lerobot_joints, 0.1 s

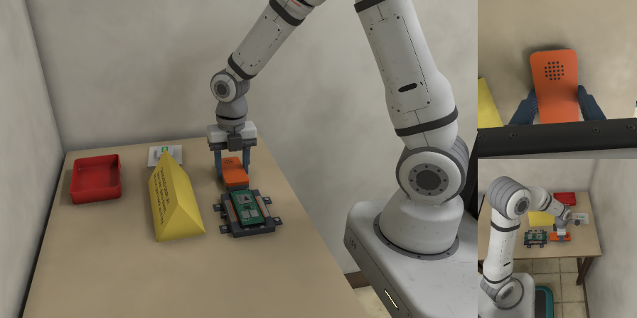R joints 42 21 122 0 37 48, 383 -288 21, 0 0 -100, -100 0 0, 55. Torso joints 388. Base. Camera 557 569 558, -19 -85 -50, -98 22 -1
{"j1.pos": 41.8, "j2.pos": 21.4, "j3.pos": 121.6, "j4.pos": 0.1, "j5.pos": 37.2, "j6.pos": 48.3, "grip.pos": 50, "t1.pos": 388.5, "forward.pos": 0.0, "left.pos": 0.0, "turn_left.pos": 0.0}

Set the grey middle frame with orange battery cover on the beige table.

{"j1.pos": 41.7, "j2.pos": 22.1, "j3.pos": 121.8, "j4.pos": 0.1, "j5.pos": 36.4, "j6.pos": 48.5, "grip.pos": 41, "t1.pos": 388.5, "forward.pos": 0.1, "left.pos": 0.0, "turn_left.pos": 0.0}
